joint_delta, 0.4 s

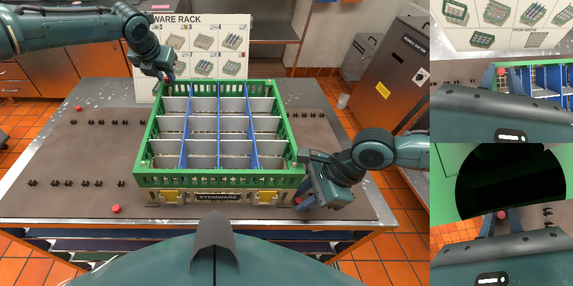R joints 88 66 -116 122 87 -51 -37, 350 -208 25, 0 34 -94, 100 -1 0, 28. L joints 102 25 -113 68 92 -51 30, 676 144 169, 48 -13 -87, -27 -96 0, 28. Torso joints 469. Base. Head 0 48. Camera 108 0 505, 67 0 -74, 0 -100 0

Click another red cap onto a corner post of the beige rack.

R500500500500500500500472 B500500500 E500500
